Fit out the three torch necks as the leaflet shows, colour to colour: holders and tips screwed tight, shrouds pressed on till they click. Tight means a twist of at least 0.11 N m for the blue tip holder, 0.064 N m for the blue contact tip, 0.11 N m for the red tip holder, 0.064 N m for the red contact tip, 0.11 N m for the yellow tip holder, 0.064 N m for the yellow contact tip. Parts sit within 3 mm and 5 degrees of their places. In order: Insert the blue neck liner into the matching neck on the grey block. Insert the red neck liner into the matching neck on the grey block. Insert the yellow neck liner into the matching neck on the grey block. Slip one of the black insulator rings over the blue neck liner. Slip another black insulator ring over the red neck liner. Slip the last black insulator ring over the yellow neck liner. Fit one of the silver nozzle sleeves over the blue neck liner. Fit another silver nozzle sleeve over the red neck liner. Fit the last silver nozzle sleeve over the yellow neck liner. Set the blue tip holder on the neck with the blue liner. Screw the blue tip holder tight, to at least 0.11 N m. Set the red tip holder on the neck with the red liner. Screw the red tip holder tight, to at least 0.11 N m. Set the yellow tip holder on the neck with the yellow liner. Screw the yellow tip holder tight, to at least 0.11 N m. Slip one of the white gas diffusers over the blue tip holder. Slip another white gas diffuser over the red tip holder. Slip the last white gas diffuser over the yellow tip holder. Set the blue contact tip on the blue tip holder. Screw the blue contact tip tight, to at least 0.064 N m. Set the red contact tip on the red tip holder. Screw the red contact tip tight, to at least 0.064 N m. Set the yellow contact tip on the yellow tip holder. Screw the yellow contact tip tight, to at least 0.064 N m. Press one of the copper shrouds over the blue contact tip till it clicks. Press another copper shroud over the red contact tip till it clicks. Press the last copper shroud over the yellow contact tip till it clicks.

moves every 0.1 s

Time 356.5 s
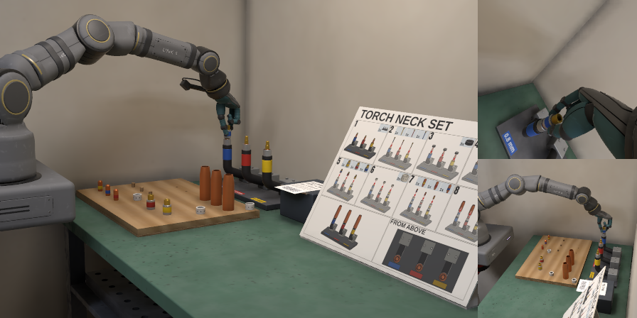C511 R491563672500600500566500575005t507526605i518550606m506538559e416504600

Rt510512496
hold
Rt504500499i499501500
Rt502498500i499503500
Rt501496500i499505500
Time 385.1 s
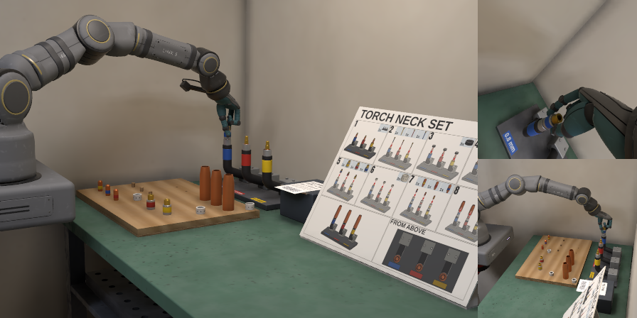C511 R491564671500600500566500575000t503529604i523547605m506538559e416504601

Rt510507499i495492497
Rt510508498
Rt510509497i495491495
Rt510510496i495491495
Rt510511496i495490495
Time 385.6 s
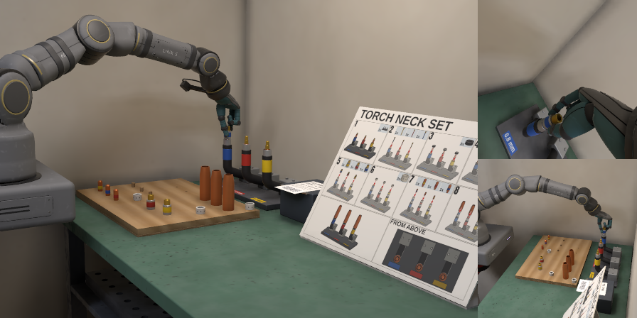C511 R491564671500600500566500575005t507526605i519549605m506538559e416504601

Ri496489496
Rt508512496
Rt504500499i498501500
Rt503498500i499503500
Rt502496500i499505500
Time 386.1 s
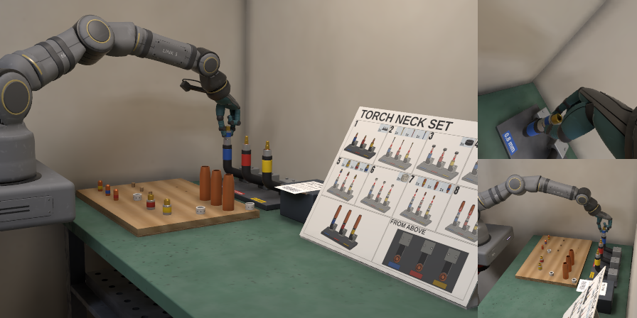C511 R491564671500600500566500575008t513524605i514552606m506538559e416504601

Rt500497500i500504500
Rt494498500i505502500
Rt488502500i510498500
Rt486505500i512495500
Rt491507500i508493500
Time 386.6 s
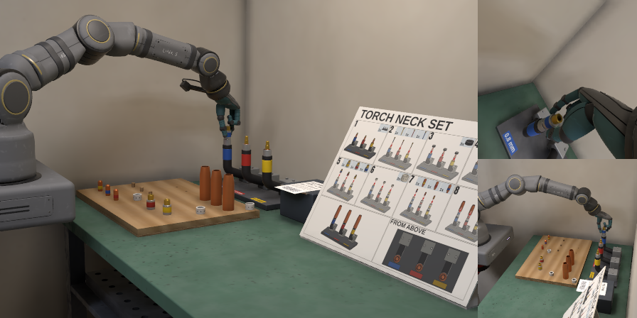C511 R491564672500600500566500575011t504522605i522554606m506538559e416504601

Rt499509500i501491499
Rt507512499i495488497
Rt510513498i493487496
Rt511507499i495491497
hold
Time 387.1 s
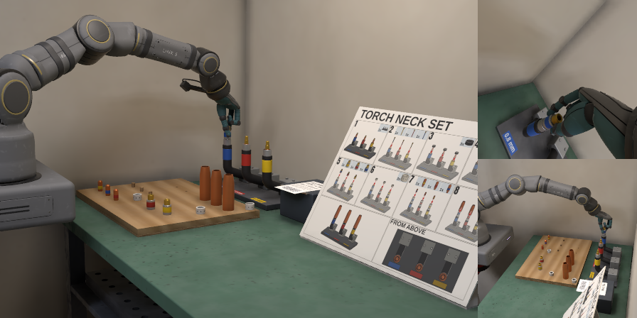C511 R491564671500600500566500575000t503530605i522547606m506538559e416504601

Rt510507498i495491496
Rt511508498
Rt511509497i495491495
Ri496490496
Rt511511496i496489495
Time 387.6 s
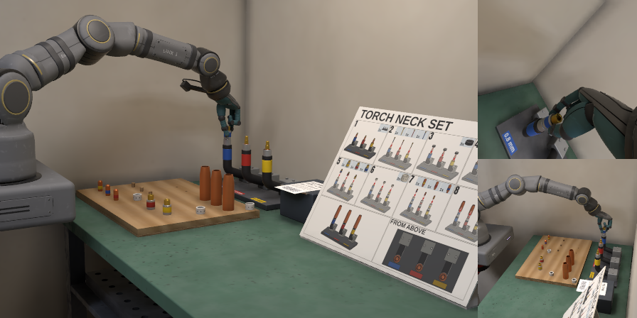C511 R491564671500600500566500575004t506527604i518550606m506538559e416504601

Ri497489496
hold
Rt507497500i498502500
Rt507494500i498505500
Rt506494500
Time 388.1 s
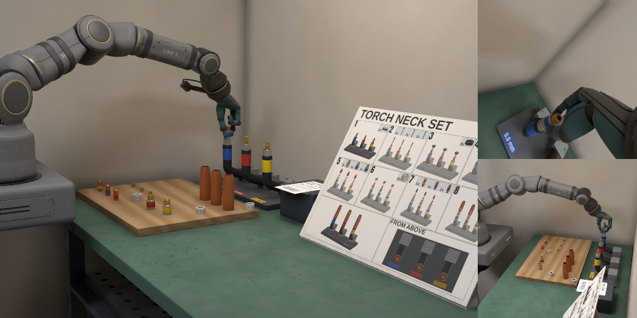C511 R491564671500600500566500575009t511523604i513553606m506538559e416504601

Rt499497500i503503500
Rt491501500i509500500
Rt487505500i512496500
Rt488506500i511494500
Rt495508500i504493499
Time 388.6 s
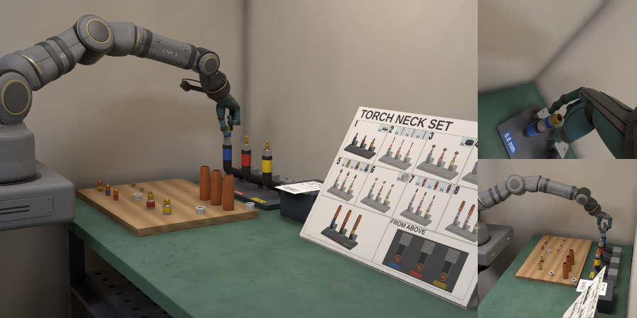C511 R491564672500600500566500575010t504523604i522553606m506538559e416504601

Rt504510500i497490498
Rt509513498i493487496
Rt511508499i494491497
hold
Rt510507499
Rt510508498i496491496
Rt511509497i496491496
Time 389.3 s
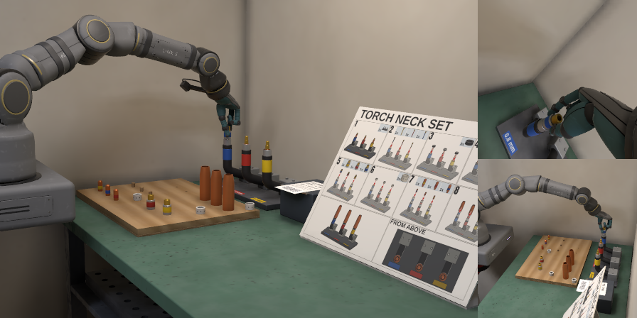C511 R491564672500600500566500575002t504528605i521548606m506538559e416504601

Ri495491496
Rt512510497i495491496
Rt512510497
hold
Rt508510497
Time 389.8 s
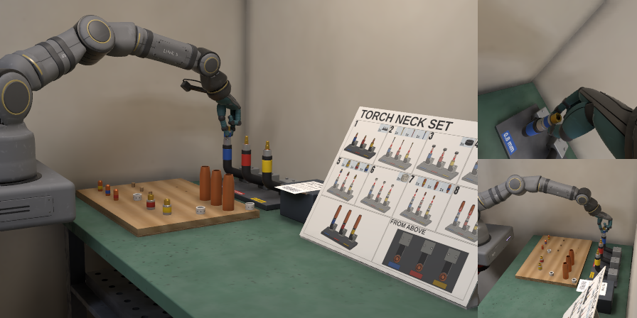C511 R491564671500600500566500575004t507527604i515550606m506538559e416504600

Rt507504499i499495498
R498499500t507496500i498503500
Rt507493500i498506500
hold
Rt502497500
hold
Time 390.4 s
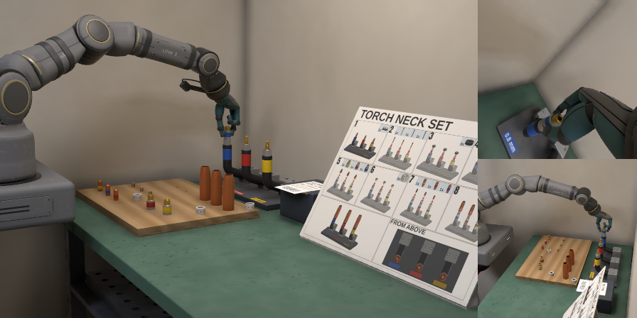C511 R491564672500600500566500575014t514520604i512556605m506538559e416504601

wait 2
Rt499501500i500501500m500499503
hold
Ri500497500m499499503
Rt500504500i501494500
R500500498t500504500
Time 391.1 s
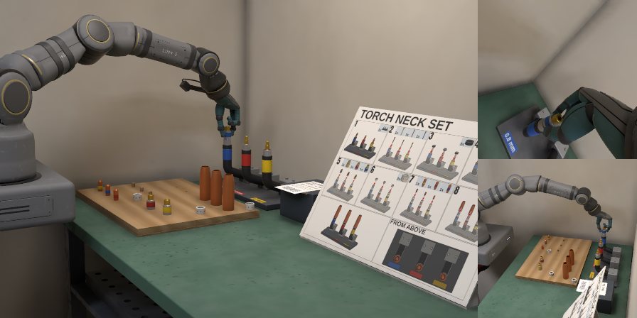C511 R491564672500600500566500575010t513522604i513553606m505536562e416504601

Rt500504500i501494500
Rt500504500i500499499
Rt500502500i500495499
Rt501516495i503481492m500500499
Rt503528487i506469484m501500497
Rt505534482i508464478
Rm500500497
Rm500500497
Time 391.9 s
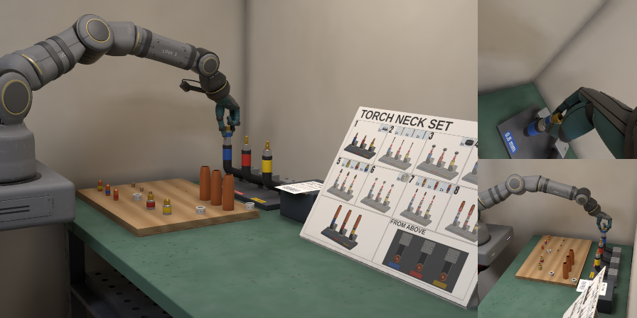C511 R491564671500600500566500575005t513526604i513551605m506536559e416504601

R501498499500501500500
R501498499500503500500m500500497
R500498499500506500500
R500498498500508500500
R500498498500508500500t505534482m500500498
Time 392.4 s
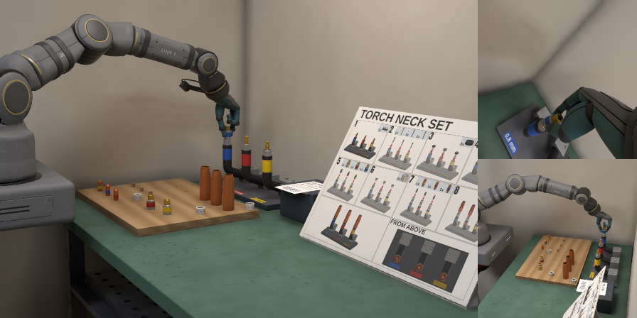C511 R491564671500600500570500571005t512526604i513551605m505537556e415504601

R501498498500507500500
R500498498500505500500
R501498498500504500500m500501498
R501498498500504500500
R501498498500505500500
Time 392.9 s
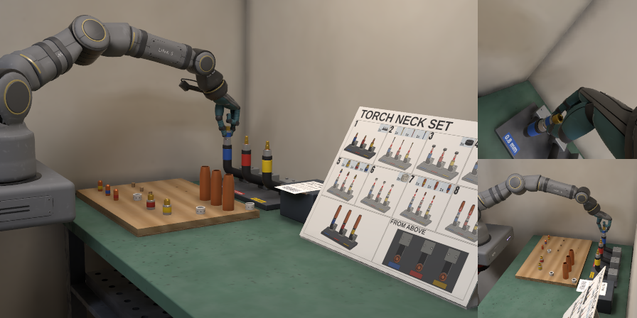C511 R491564672500600500575500566005t510526604i513551605m505537553e413504602

R501498498500507500500
R501498498500509500500t509534482
hold
R501498498500505499500
hold
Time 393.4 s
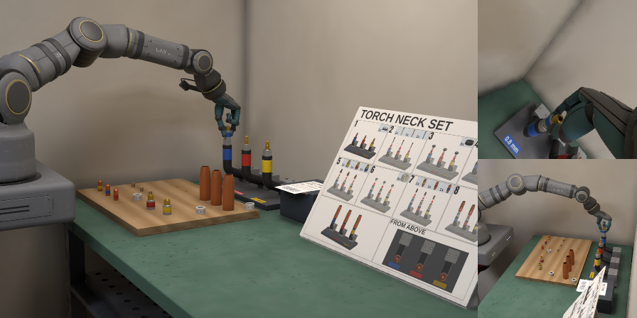C511 R491564672500600500581500559005t509526604i514550605m505538553e412505604

hold
hold
R501498497500502500500t511534481i507466479
R501498497500505500500
R501498497500507500500
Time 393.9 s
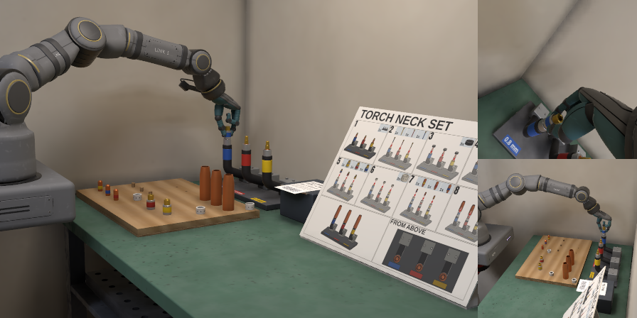C511 R491564672500600500583499555005t510526604i514550605m505538553e411505604

R500498497500508500500
R500498497499508500500
R500498497499508500500
R501498498500508500500t512534482
R501498497500507500500
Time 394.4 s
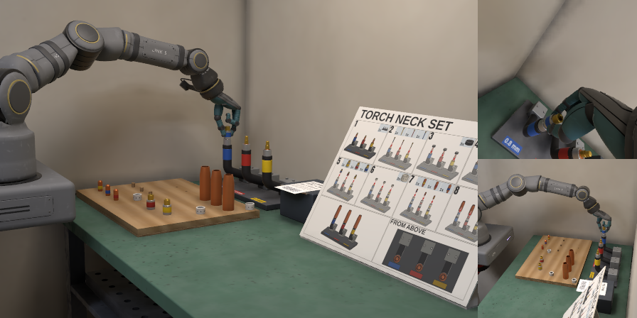C511 R491564671500600500589500546005t510526604i514551605m505538553e409507606

R500499498500498500500
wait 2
Ri507467480
hold
R500499499500500500500
hold
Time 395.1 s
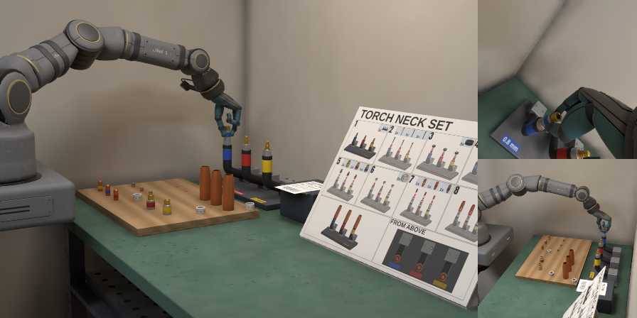C511 R491564671501600500587500548005t513526604i513550605m505538553e410507605

hold
hold
hold
R500499499
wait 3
R499499500t504522491i504479490
R498499502t501504499i501496499
R497499503t500499500i500501500
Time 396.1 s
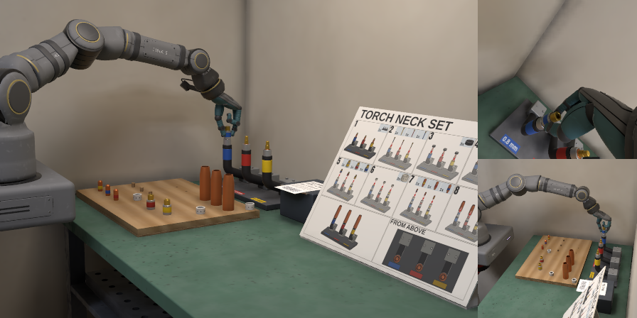C511 R491564670501600500587499549006t514525604i513550605m505538553e410506605

Rt500499500i500501500
Rt501499500i500501500
Rt501498499i500501499
Rt500494500i500506500m500499502
R500499499t499493500i500509499m500500504
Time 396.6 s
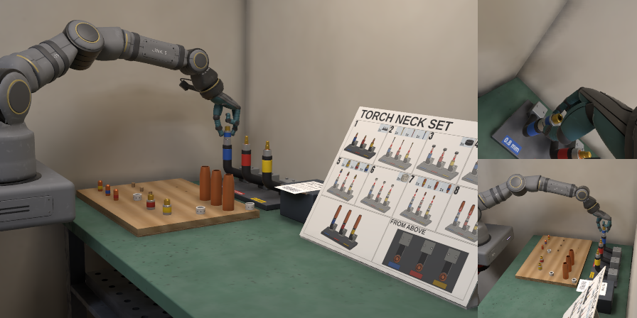C511 R491564671501600500587499548013t514521604i513556605m505537554e410507606

Rt499495501m500498506
Ri500504500m500499506
Rt499500500m500500505
Ri500499501m500501504
Ri500499500
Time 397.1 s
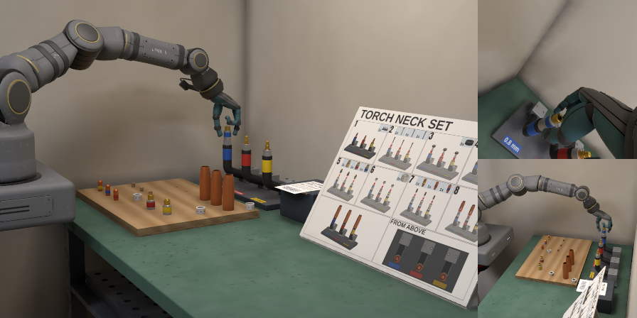C511 R491564671501600500587500548019t513517604i513562605m505536561e410507606

hold
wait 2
R500499500501491501500t500501500i500499500
R500499500501482501500t500507499i500493499m500500499
R501499499501474501500t500503500i500497500m499500500
R501499499500473500500t501509498i501491498m500500498
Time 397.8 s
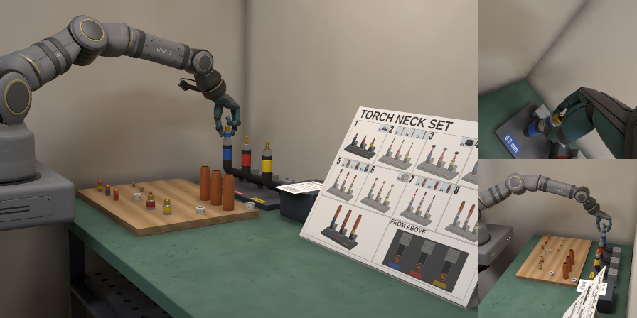C511 R490564671500600500576500565013t513521604i513557605m505537562e412504603

R501499499500480500500t500497501i500503501m500500501
hold
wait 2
Rt500499500
Rt500504500i500496500
Rt500507500i500494500
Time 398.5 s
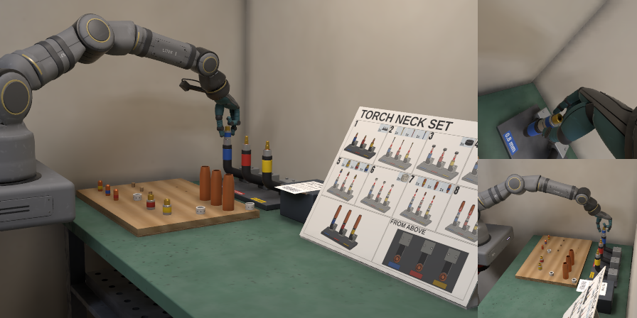C511 R491564671500600500566500575016t513519605i513559606m505537563e416503600

Rt500506500i500494500
Rt500505500i500493500
Ri500493500
Rt500501499i500496499
Rt501515495i502485494m500500499
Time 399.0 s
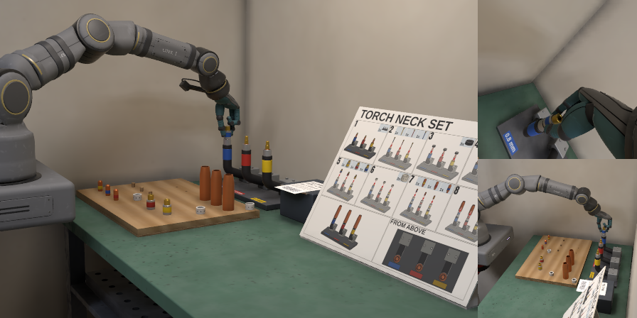C511 R491563672500600500567500575008t513524605i513552606m505537563e416503600

Rt503529487i505473486m500500497
Rt505537480i508465478
Ri508466479m500500497
Ri507466479m500500497
hold
Rm500500497
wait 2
R500499499500502500500m500500498
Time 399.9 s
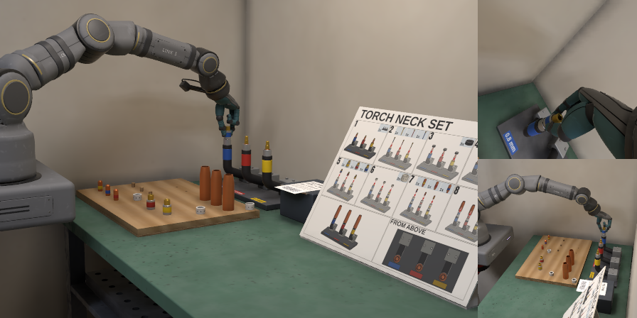C511 R491564671500600500567500575005t513527604i513551605m506537556e416503600

R500499500500503500500
R500499500500506500500
R500499500500508500500m500500498
R500499500500510500500
R500499500500511500500
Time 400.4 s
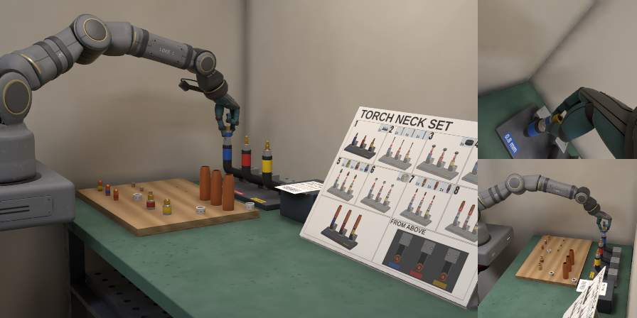C511 R491564672500600500574500567005t512527604i513551605m506537554e414504602

R500499499500512500500
R500499499500511500500
R500499499500508500500
hold
hold
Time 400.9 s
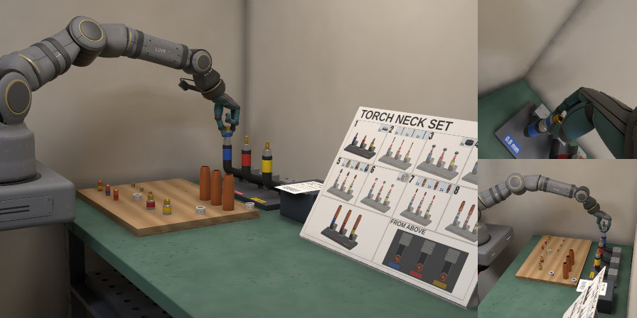C511 R490564672500600500581500558004t509527604i514551605m506537553e412505604

hold
R501498499500503500500
R501498499500505500500t510535481m500501499
R501498499500507500500
R501498499500507500500
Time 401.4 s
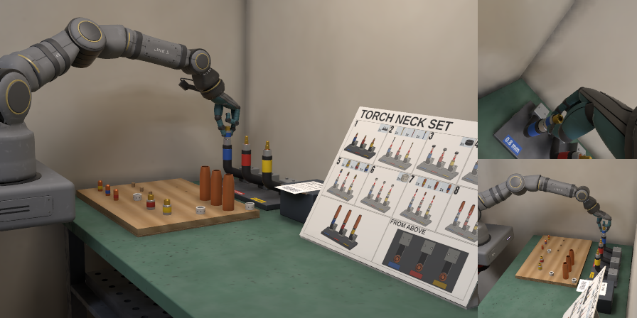C511 R490564672500600500585500553005t509527604i514551605m506538552e411506604

R501499499500508500500
R500499499500507500500
R500499499500506500500t512535481
R501498499500504500500
R501498499500503500500
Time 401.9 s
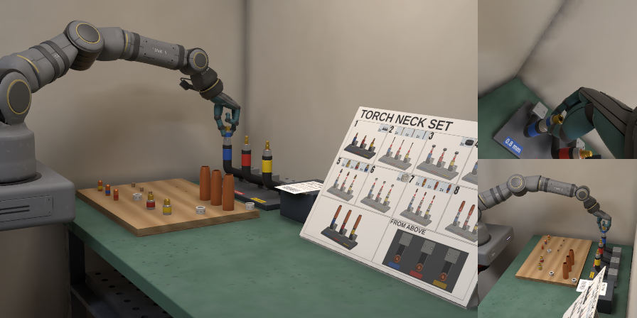C511 R490564672500600500589500546005t508527604i514551605m506538552e410507606

R501498499500503500500
R500499499500503500500t514536480
R500499499500503500500
R500499499500504500500
R501498499500506500500
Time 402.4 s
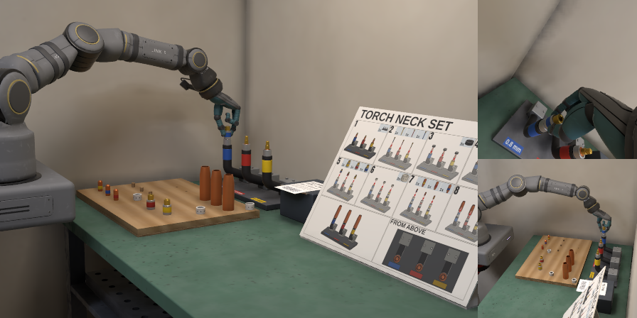C511 R490564672500600500591500542005t508527604i514550605m506538552e409508606

R501498499500506500500
R501499499500505500500t516536480i507467480
R500499499500503500500
R500499499500503500500
R500499498500503500500
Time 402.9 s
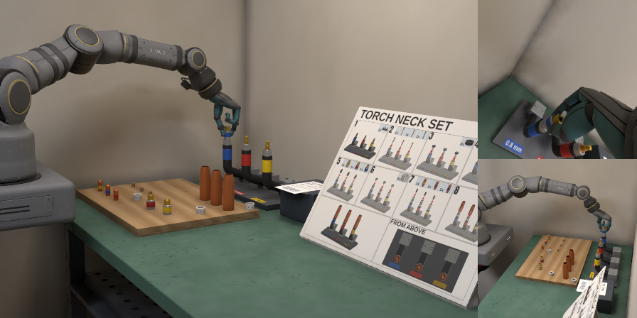C511 R490564672500600500593500537005t508527604i514550605m506538552e409509607

R500499499500500500500
hold
hold
Rt517537479i508468481
hold
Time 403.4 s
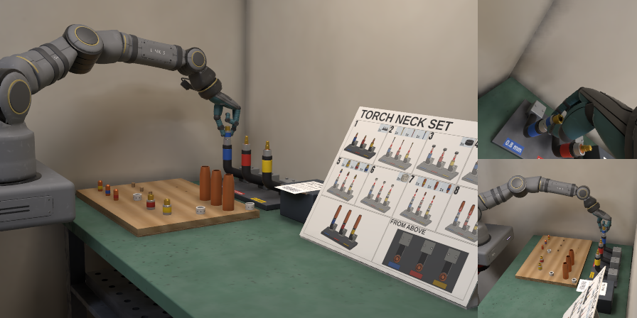C511 R490564672500600500593500538005t509526604i513550605m506538552e409509607

Rt514531485i505473486
Rt505513496i502489496
Rt488484505i500503500
Rt487475509i500506501
Rt488477507i500505501
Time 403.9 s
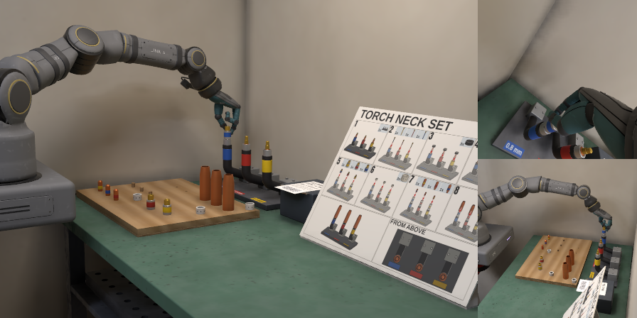C511 R490563673501600501593499538000t521543598i514550605m506538552e409509607

Rt488480506i500504501
Rt489475506i500506501m500500501
Rt487467505i499509500m500499505
Rt486463505i499507500m500498506
Rt484460504m500498506
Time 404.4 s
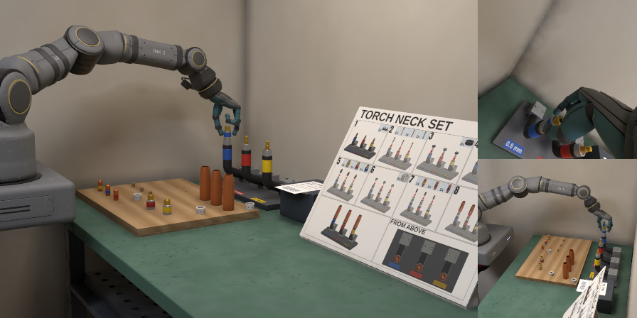C511 R491564672500600500593500537013t515523603i513559605m506537556e409509607

Rt490476500m500500505
Rt502502500m500500504
Rt506513501
Rt506515501
hold
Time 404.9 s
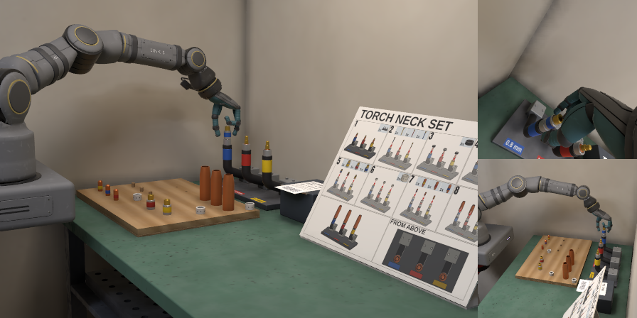C511 R490564672500600500593500537021t511515605i513561605m506536562e409509607

hold
Rt501502500
hold
R501499499
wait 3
R500490499t500496500i500504500
R500480498500499500500
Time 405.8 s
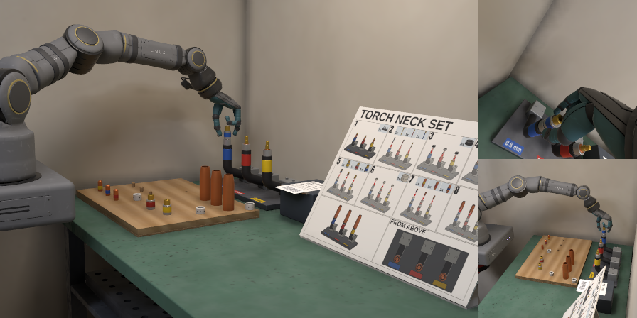C511 R491563672500600500593500537019t512517605i513561605m506536562e409509607

R499467496500496500500
R496461492500491500500
R491464483500485500500
R485472473500481500500
R481484467500478500500
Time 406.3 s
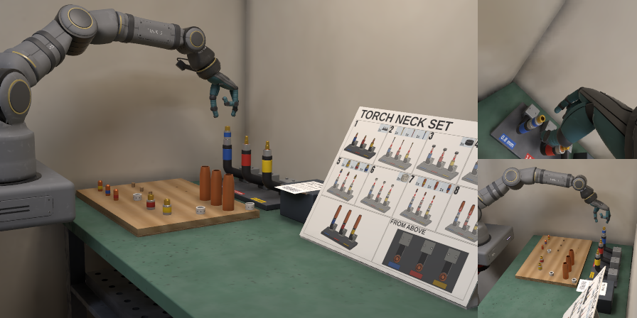C511 R488549667501600501586499550024t512514605i513565605m506536562e406496602

R479492466500477501500
R479498467500476501500
R480500468500476501500
R481502468499476500500
R482504468499476500500
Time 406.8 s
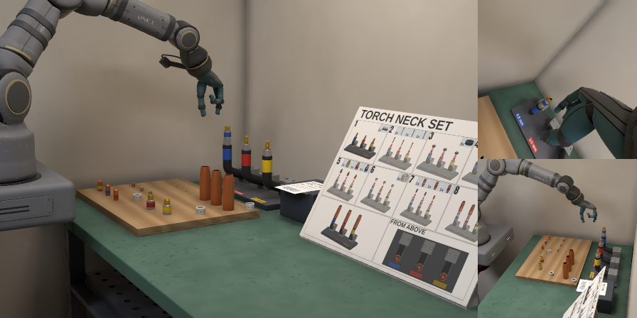C511 R479548653500600501564499577024t512514605i513565605m506536562e404480586

R482505469500476500500
R482506468500476501500
R481508468500477501500
R480510467499477501500
R479512465500476500500
